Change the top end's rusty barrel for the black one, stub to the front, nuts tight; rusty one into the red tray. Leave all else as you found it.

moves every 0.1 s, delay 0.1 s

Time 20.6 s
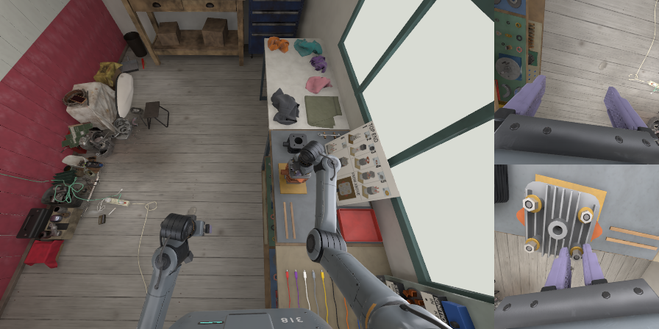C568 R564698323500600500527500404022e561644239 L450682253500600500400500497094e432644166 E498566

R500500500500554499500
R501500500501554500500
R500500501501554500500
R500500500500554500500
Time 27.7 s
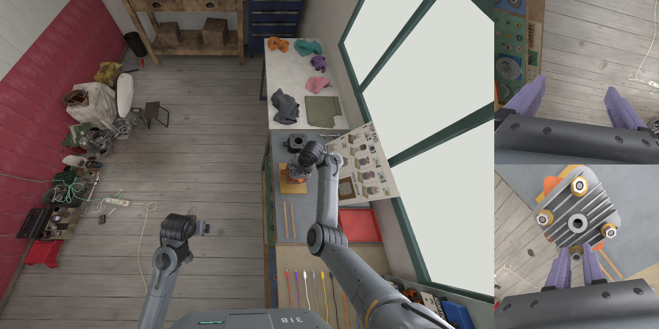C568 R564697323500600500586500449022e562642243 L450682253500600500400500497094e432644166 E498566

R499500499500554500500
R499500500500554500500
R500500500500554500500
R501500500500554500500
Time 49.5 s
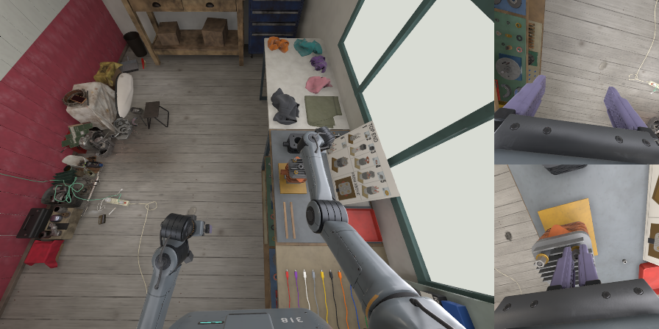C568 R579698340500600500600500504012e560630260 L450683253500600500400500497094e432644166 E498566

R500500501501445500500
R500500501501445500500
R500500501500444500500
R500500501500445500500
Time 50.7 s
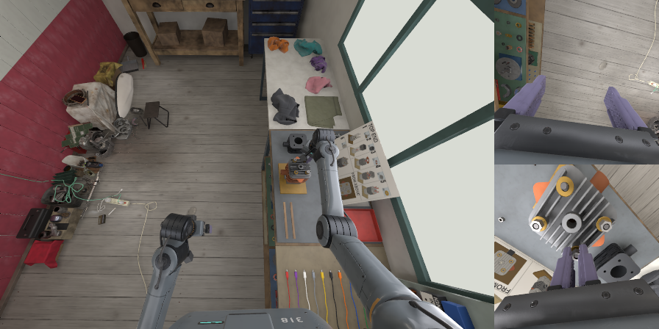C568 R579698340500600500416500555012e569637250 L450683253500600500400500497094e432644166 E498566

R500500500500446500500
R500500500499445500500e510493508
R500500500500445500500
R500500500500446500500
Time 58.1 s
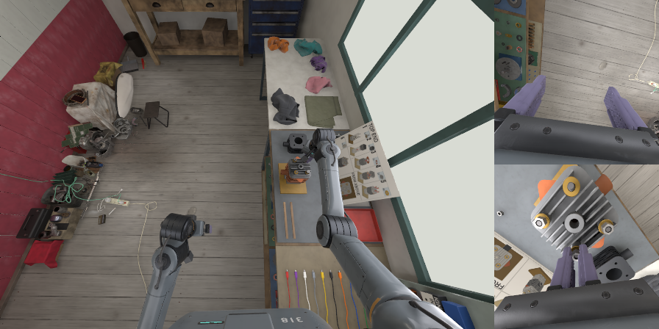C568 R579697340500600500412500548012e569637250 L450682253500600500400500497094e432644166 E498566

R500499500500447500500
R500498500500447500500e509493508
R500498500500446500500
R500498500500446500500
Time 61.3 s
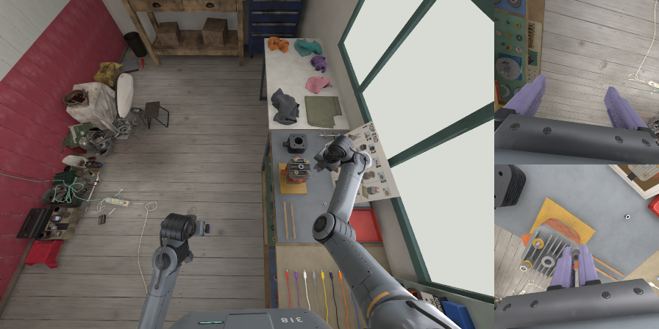C568 R590690322499600501563501423012e567638250 L450682253500600500400500497094e432644166 E498566

R532504449499546499500e485518461
R530512452499549500500
R527524457500550500500
R522535464500550500500
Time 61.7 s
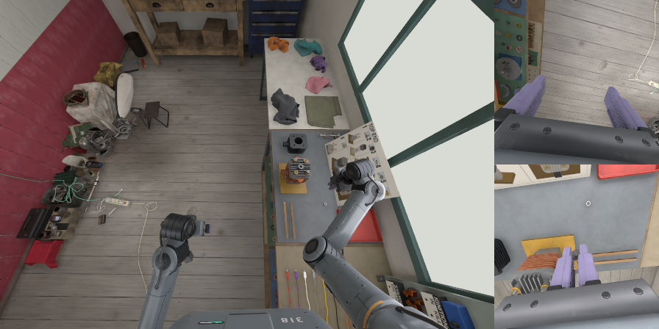C568 R604694300500600500496500400012e559646232 L450682253500600500400500497094e432644166 E498566

R517545471500549500500
R513552478500548500500
R511557482500546500500
R510558484501545499500
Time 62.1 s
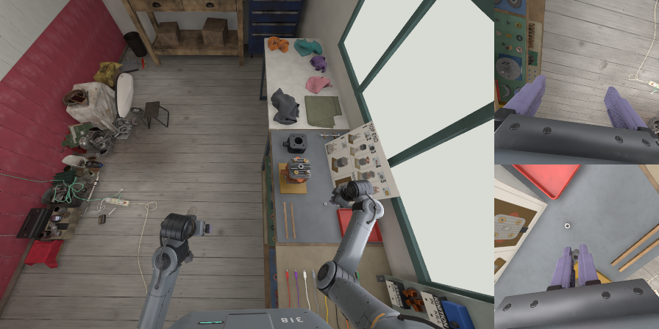C568 R611715288500600499430499429012e569651214 L450682253500600500400500497094e432644166 E498566

R509556485501543499500
R509553486501541500500
R507544489501534500500
R504532493500522499500
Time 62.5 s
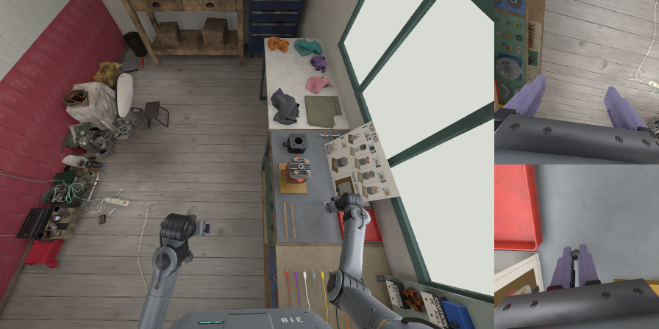C568 R615739281499600500401499485012e575651208 L450682253500600500400500497094e432644166 E498566

R501522497500511499500
R501515500500505500500
R500509500
hold
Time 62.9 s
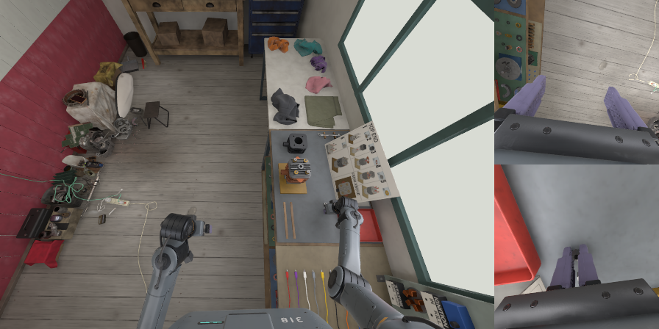C568 R616748280500600500400500501012e576650211 L450682253500600500400500497094e432644166 E498566

hold
hold
hold
R499501500
hold
hold
R499501500500500500514
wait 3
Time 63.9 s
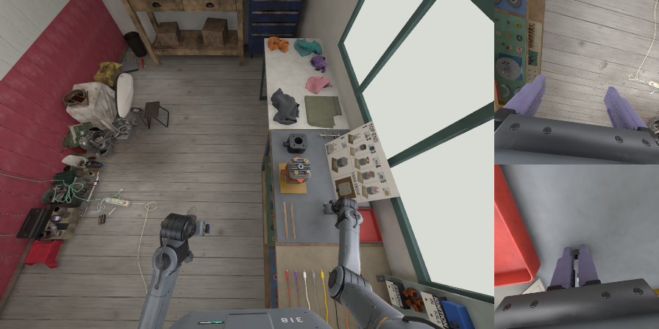C568 R616748280500600500400500501012e576650211 L450683253500600500400500497094e432644166 E498566

hold
hold
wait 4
R501500500
hold
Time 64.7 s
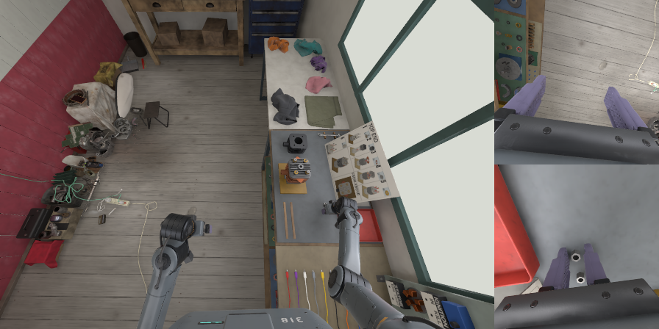C568 R616748280500600500400500501026e576650211 L450682253500600500400500497094e432644166 E498566

hold
hold
R499490501500509500500
R498479502500521500500
R495467506500533500500
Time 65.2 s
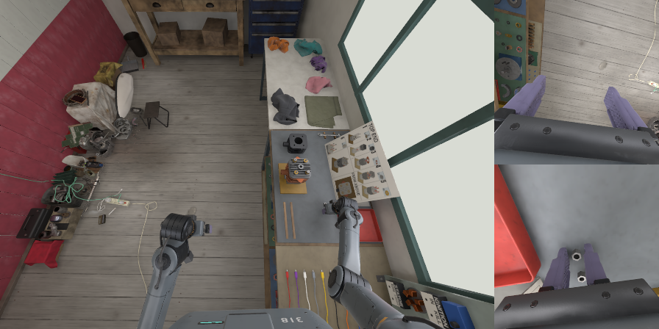C568 R616747280500600500400500506026e575650211 L450682253500600500400500497094e432644166 E498566

R492458510500543500500
R489453513500548500500
R488453513500549500500
R488453514500549500500
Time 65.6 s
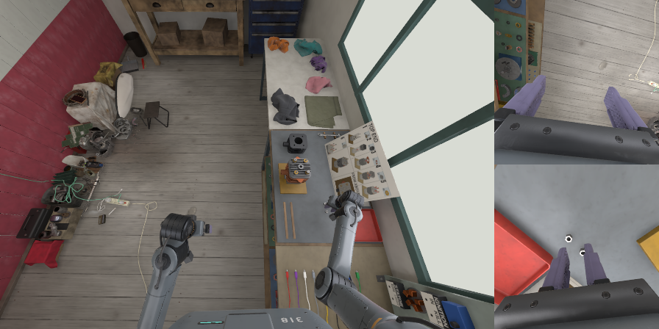C568 R613729283500600500421500562026e565651210 L450682253500600500400500497094e432644166 E498566

R488452515499550500500
R487453515499550500500
R487455516500550500500
R485461518500550500500
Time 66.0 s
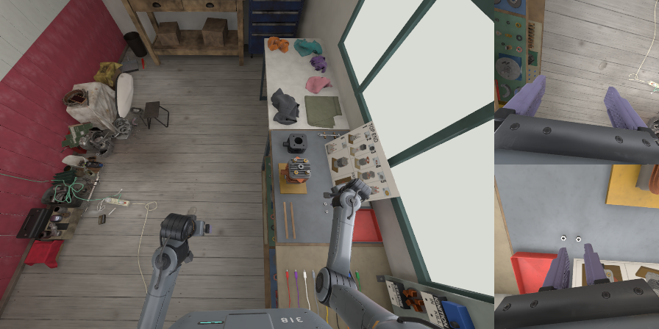C568 R607709290500600500485500599026e568651210 L450682253500600500400500497094e432644166 E498566

R482466521500549500500
R479474525500549500500
R476481528500549501500
R472488532500549501500
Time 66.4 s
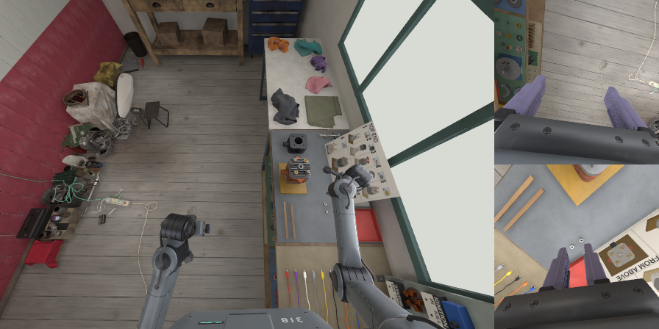C568 R599694299501600501557499582026e580649216 L450683253500600500400500497094e432644166 E498566

R470494535499549500500
R468499537500549500500
R470501536501547500500
R475503528500539500500e478492530
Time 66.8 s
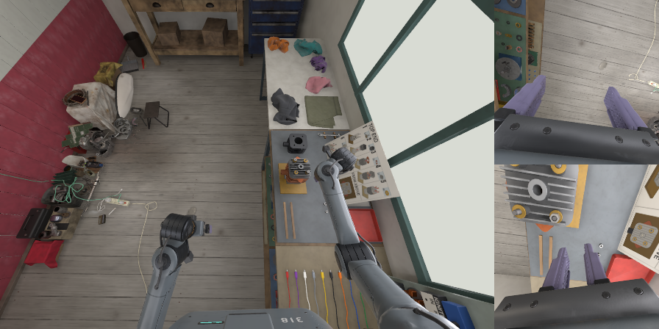C568 R587691314501600500598499522026e582644233 L450682253500600500400500497094e432644166 E498566

R482505520500530500500
R491510509500525500500
R497514503501523500500e483501504
R500514500501519500500e484502501
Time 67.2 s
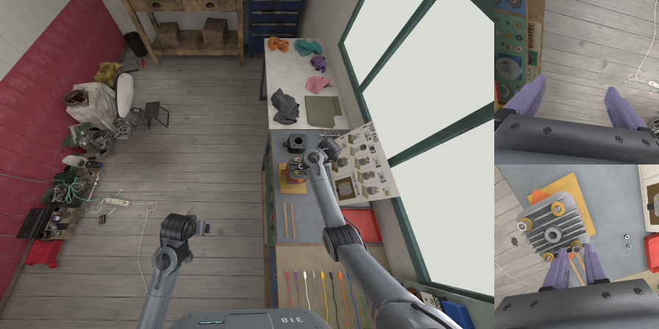C568 R578693323500600500596500472026e573641243 L450683253500600500400500497094e432644166 E498566

R500512499500515500474e488500502
R500506500500509500500
hold
hold
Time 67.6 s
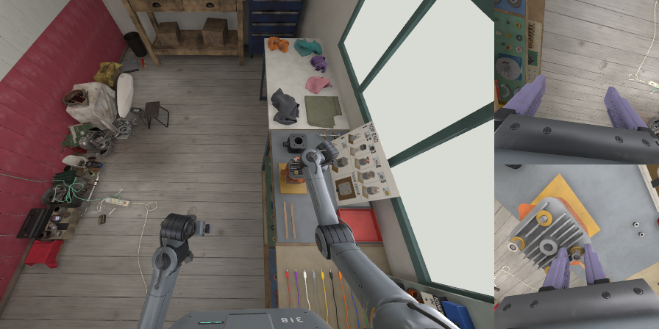C568 R578698323500600500587500451026e568641244 L450682253500600500400500497094e432644166 E498566

hold
hold
hold
hold
R500499501500476500500
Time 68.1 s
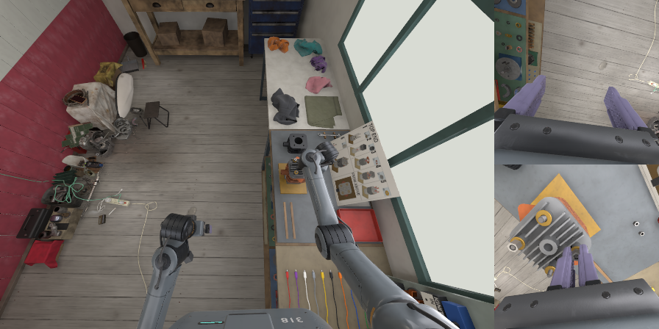C568 R578698323500600500587500450012e568641244 L450682253500600500400500497094e432644166 E498566

R500499501500453500500
R500499501500446500500
R500499501500445500500
R500499501500445500500
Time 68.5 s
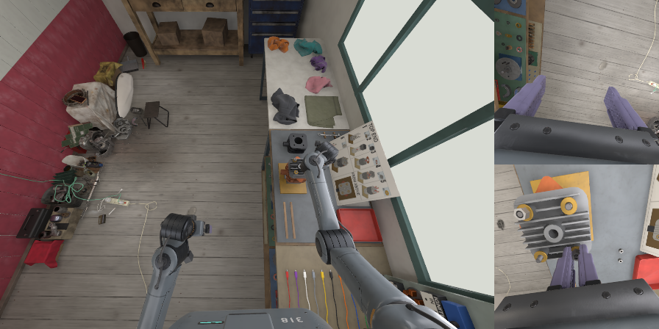C568 R578698323500600500599500514012e568643240 L450682253500600500400500497094e432644166 E498566

R500499501500445500500
R500499501500446500500
R500499501500446500500
R500499501500445500500
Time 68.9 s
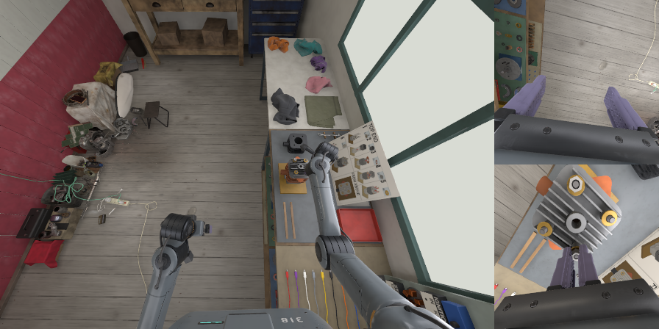C568 R579698323500600500556500583012e568645236 L450682253500600500400500497094e432644166 E498566

R500499501500445500500
R499499501500446500500
R499499500500446500500
R499499500500446500500
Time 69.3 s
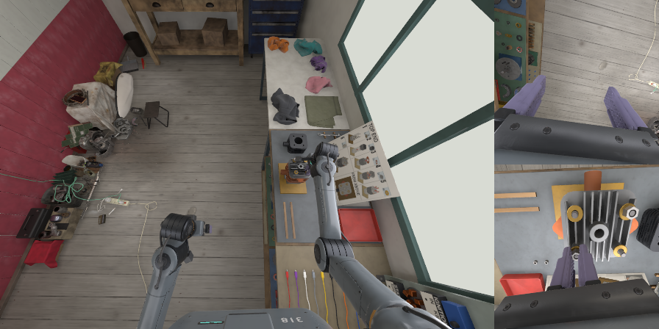C568 R579698323500600500476500597012e567646233 L450682253500600500400500497094e432644166 E498566

R500499500500445500500
R500499500500445500500
R500499500500446500500
R500499500499446500500
